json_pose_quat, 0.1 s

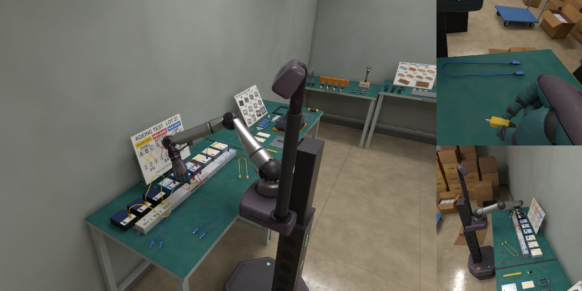R 483 101 142, -20 -23 -95, -73 68 -1, 0, tips 15 36 125, 16 58 126, 7 45 64, -10 42 57, -22 41 52. Base. Camera -328 1086 1040, 47 -75 -47, -85 -53 0
{"arm": {"position": [0.483, 0.101, 0.142], "rotation": [0.140, 0.396, -0.905, 0.064], "gripper": 0.000, "thumb": [0.015, 0.036, 0.125], "index": [0.016, 0.058, 0.126], "middle": [0.007, 0.045, 0.064], "ring": [-0.010, 0.042, 0.057], "little": [-0.022, 0.041, 0.052]}, "base": [0.000, 0.000, 0.000]}

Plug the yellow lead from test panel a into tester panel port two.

{"arm": {"position": [0.508, 0.161, 0.146], "rotation": [0.038, 0.291, -0.956, 0.015], "thumb": [0.017, 0.054, 0.119], "index": [0.019, 0.040, 0.121], "middle": [0.007, 0.045, 0.063], "ring": [-0.010, 0.043, 0.056], "little": [-0.022, 0.042, 0.051]}}
